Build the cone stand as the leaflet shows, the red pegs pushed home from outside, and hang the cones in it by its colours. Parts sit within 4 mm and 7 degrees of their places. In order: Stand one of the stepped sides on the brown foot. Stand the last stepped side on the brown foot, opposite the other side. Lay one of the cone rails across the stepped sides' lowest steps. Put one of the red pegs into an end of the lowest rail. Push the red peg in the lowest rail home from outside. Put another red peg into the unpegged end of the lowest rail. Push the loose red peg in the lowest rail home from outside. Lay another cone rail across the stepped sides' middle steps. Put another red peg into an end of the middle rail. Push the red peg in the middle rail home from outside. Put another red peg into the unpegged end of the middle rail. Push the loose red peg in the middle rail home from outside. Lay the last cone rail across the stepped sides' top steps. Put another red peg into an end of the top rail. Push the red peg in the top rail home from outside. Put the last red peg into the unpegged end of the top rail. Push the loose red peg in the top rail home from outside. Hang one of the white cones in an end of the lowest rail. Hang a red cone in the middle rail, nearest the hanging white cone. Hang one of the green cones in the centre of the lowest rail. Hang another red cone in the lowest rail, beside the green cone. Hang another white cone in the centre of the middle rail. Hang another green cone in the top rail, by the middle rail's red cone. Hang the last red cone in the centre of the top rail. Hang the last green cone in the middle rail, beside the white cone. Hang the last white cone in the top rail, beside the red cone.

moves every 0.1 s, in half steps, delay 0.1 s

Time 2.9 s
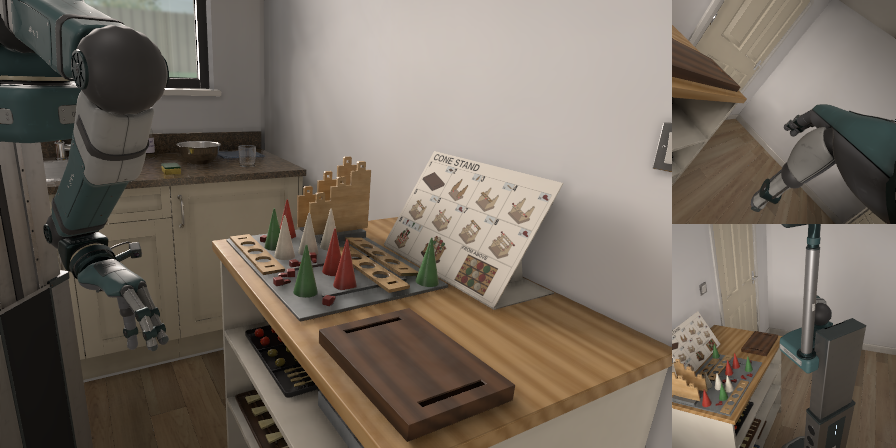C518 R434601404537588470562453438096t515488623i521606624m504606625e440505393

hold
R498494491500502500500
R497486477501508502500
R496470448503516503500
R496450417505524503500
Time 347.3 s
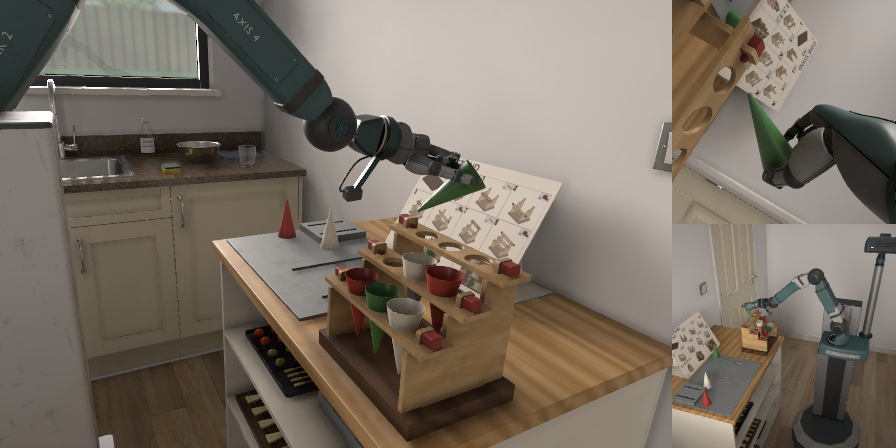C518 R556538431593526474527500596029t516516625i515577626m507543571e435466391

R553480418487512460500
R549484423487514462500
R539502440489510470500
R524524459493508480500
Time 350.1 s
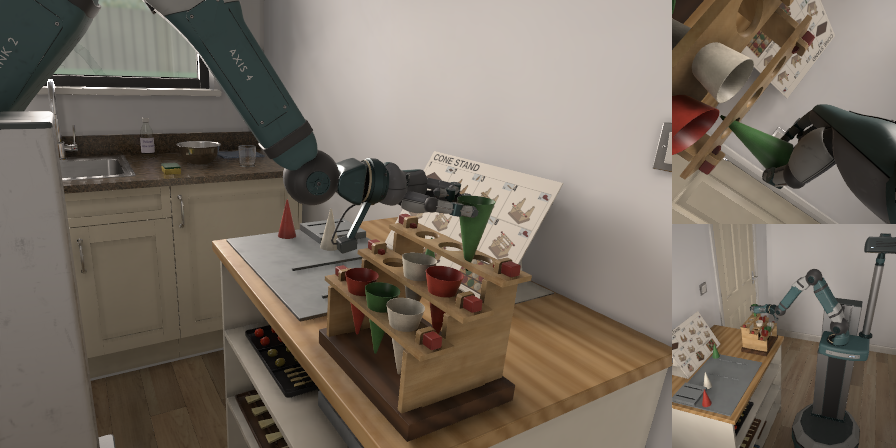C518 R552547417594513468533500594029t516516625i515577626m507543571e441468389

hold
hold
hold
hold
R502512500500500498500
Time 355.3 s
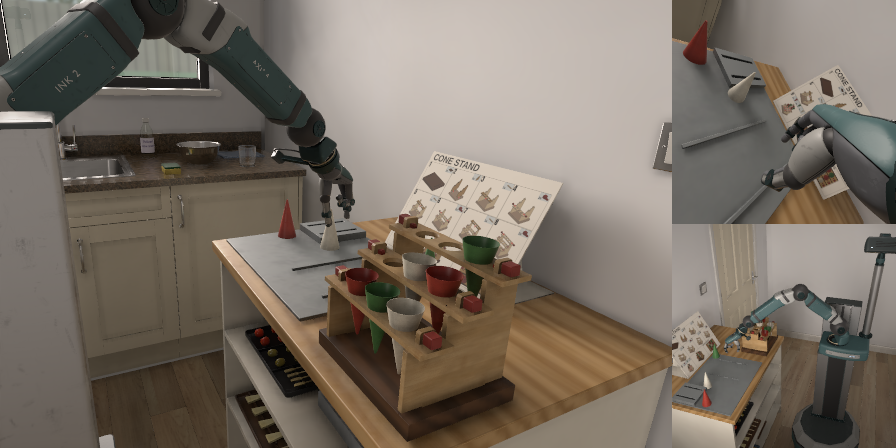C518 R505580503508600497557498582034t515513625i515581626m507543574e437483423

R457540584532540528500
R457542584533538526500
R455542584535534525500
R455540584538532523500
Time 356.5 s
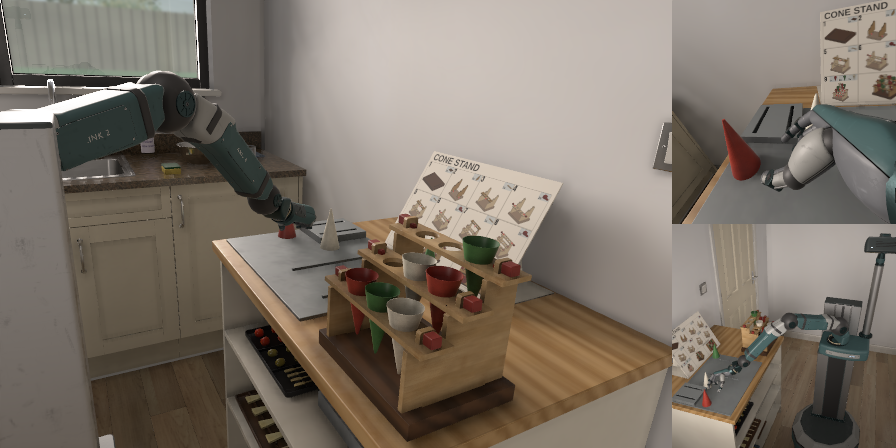C518 R474606561475565572595500533034t515513625i515581626m507543574e431519449

R492506515510502502500
hold
hold
hold
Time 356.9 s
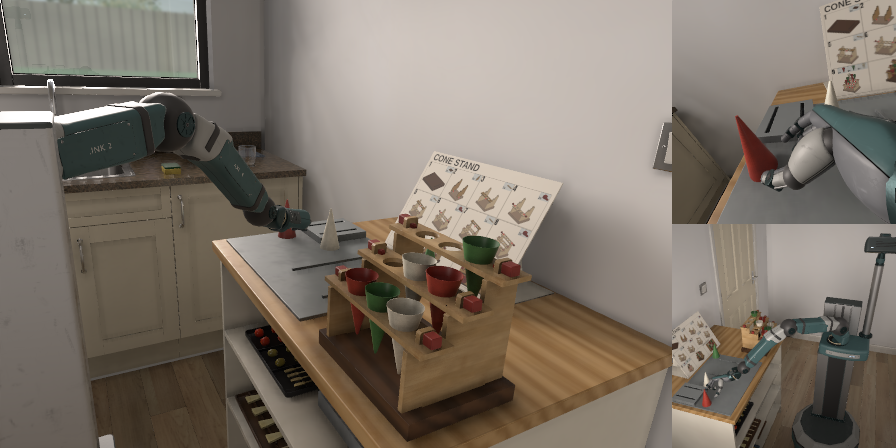C518 R472608566474557578595500531034t515513625i515581626m507543574e430526451

R497510512500498500500
R494520525
R490528533500496500500
R490526533
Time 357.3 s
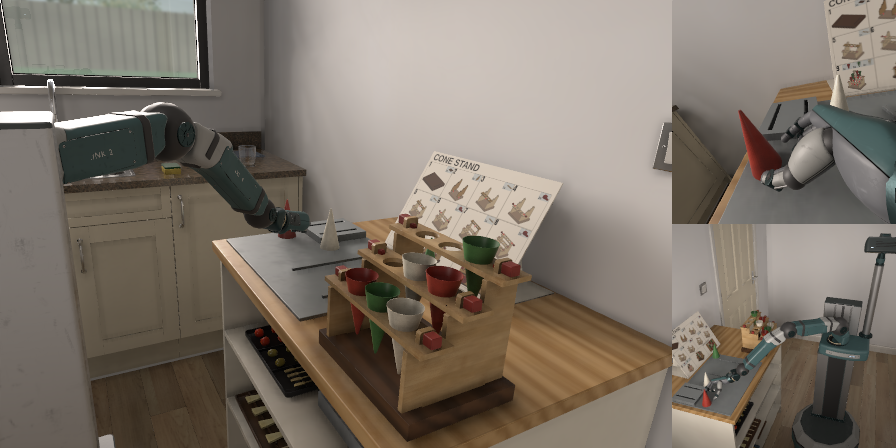C518 R471610568474557578595500532034t515513625i515581626m507543574e430530452

R491522529
R492518525500498500500
R494512515
hold
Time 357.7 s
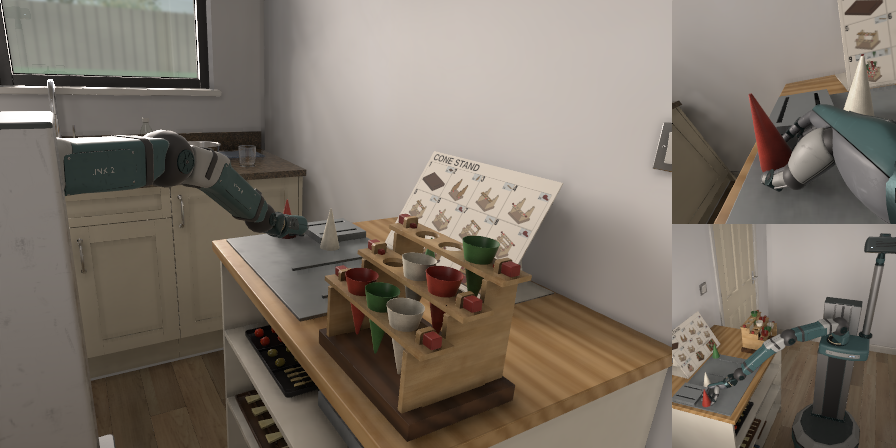C518 R469615575472557577594500534034t516513625i515581626m507543574e428541453

hold
Rt499505500i500495500
hold
hold
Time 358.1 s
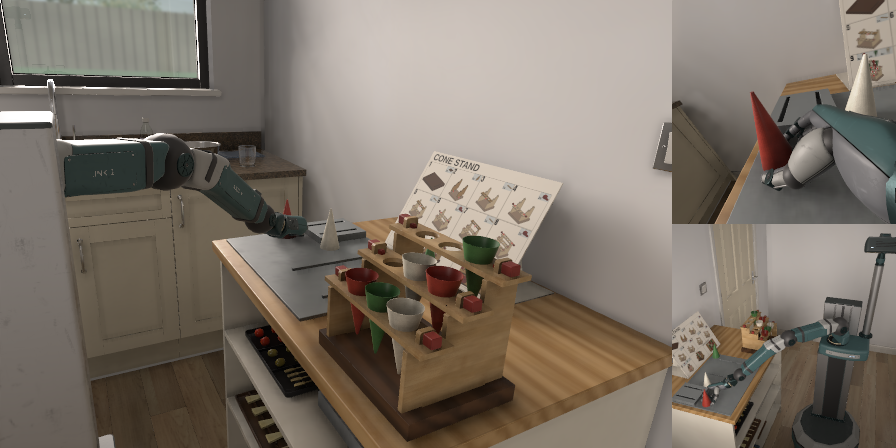C518 R469615575472557577594500534032t516514625i516579626m507543574e428543453

R500500500t499504500i499495500
Rt499501499i500498499
Rm500500499
Rm500500498
R500498500i500499500
R500492500
R500478500t500502500
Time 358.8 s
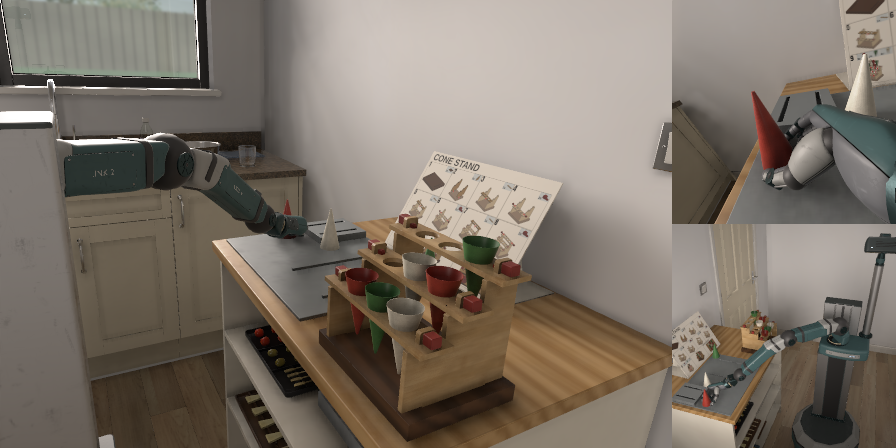C518 R469615575472557577594500534030t516516624i516577625m507543572e428543453

R500462500i500498500m500500499
R500434500
R500410500
R498396500
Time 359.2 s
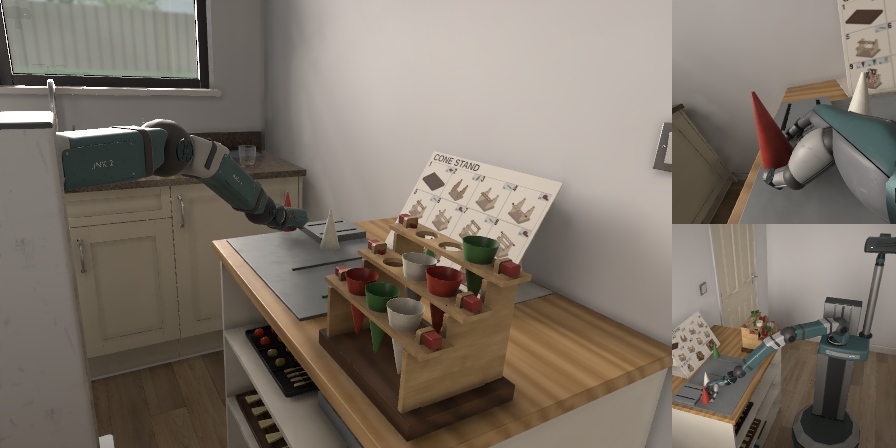C518 R469607575472557577594500534029t516516624i515577625m507543571e428535453

R498400500
R498422501
R500448502
R500474500
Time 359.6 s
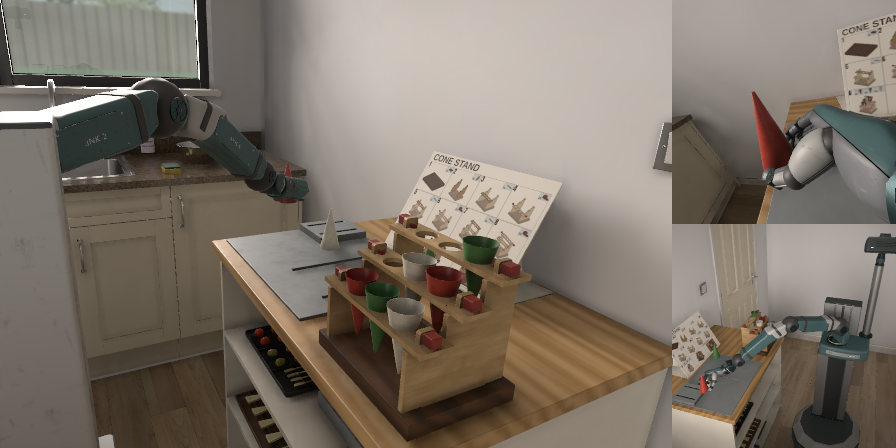C518 R469587575472557577594500534029t516516624i515577625m507543571e427519451

hold
hold
hold
R506494491495498497500
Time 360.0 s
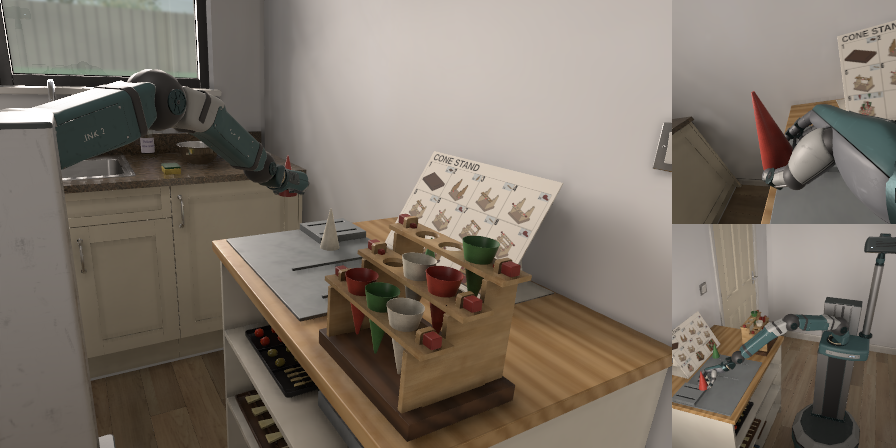C518 R469584575472557577594500534029t516516624i515577625m507543571e427517450

R514488477489498495500
R530478454478496490500
R540472436468494488500
R549466423463490485500
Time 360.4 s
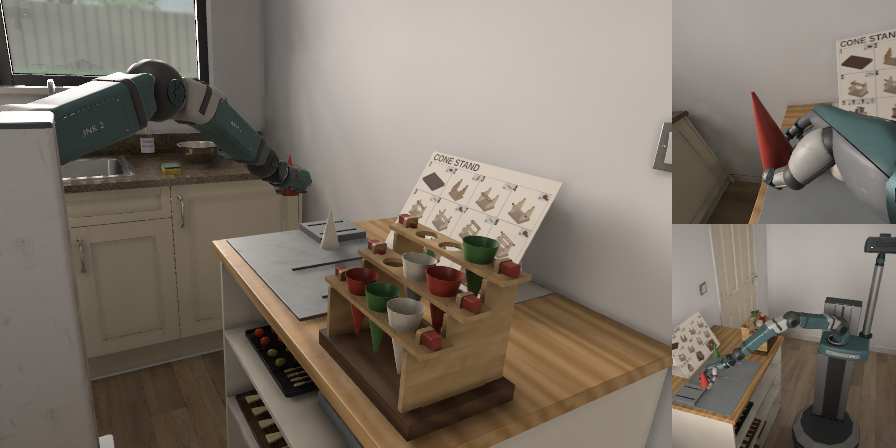C518 R472582570473565571593500536029t516516624i515577625m507543571e428511448

R552464420461486484500
R554464421459484482500
R552464420460478480500
R552466420462474478500
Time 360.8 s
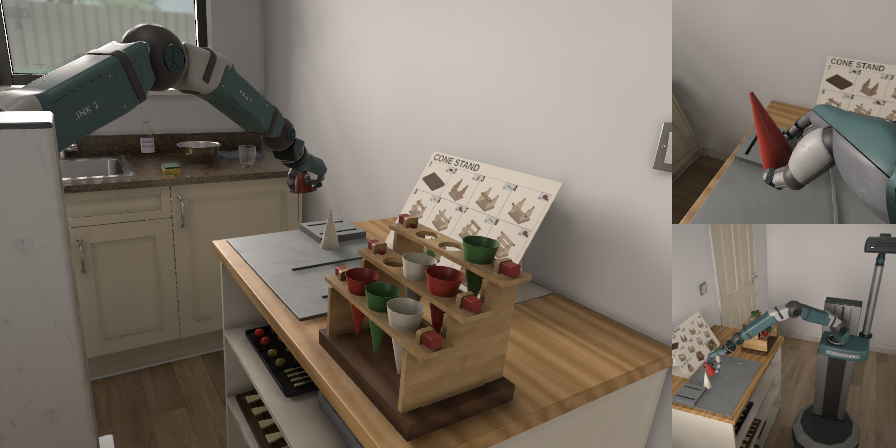C518 R483576553477584548590499544029t516516624i515577625m507543571e432499440

R553466418462470477500
R552468420463466475500
R552468420465462473500
R550468420468458470500
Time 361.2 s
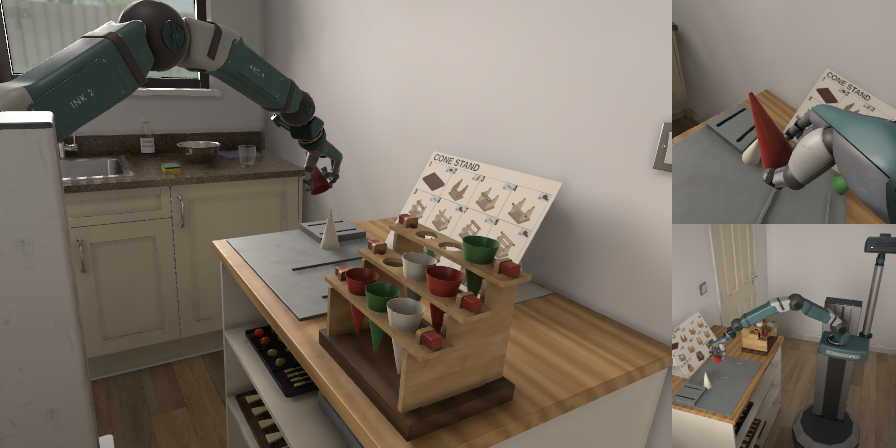C518 R493570537484596523580499560029t516516624i515577625m507543571e435492433

R549468417471456468500
R549468417471456466500
R549470415475456465500
R550472413478458462500
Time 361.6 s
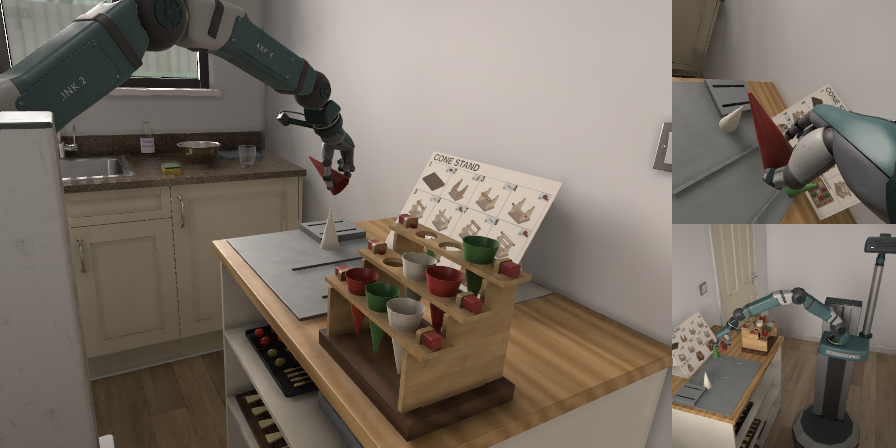C518 R505563517506600497555499584029t516516624i515577625m507543571e437485426

R548472413481462460500
R548470413485468459500
R548472411488472458500
R549474409488476458500
